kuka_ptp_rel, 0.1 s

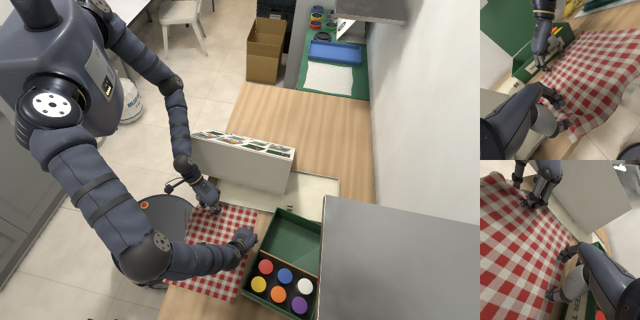R joints 56 53 -118 70 8 17 39, 457 -334 15, 16 -6 -99, 42 91 1, 66, tips 17 6 125, 24 85 125, 6 88 125, -10 40 64, -22 40 58. L joints 35 1 -100 74 1 -44 65, 340 -169 17, -1 -7 -100, -72 69 -4, 29, tips 15 -25 125, 24 -68 126, 6 -68 125, -10 -41 61, -22 -40 56. Torso joints 899. Base. Camera 395 -664 1002, 8 59 -81, 99 -14 0

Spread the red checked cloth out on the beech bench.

R: GRIP(65.5)
R: SET_ring({ring_x 0.1, ring_y 0.0, ring_z 1.5})
L: PTP_REL {A1 -0.19, A2 0.28, A3 -0.01, A4 0.35, A5 -0.31, A6 -0.10, A7 0.11}
L: GRIP(41.8)
L: SET_thumb({thumb_x -0.5, thumb_y -1.3, thumb_z -0.3})
L: SET_ring({ring_x 0.1, ring_y -0.3, ring_z 1.7})
L: SET_little({little_x 0.4, little_y 0.4, little_z 1.3})
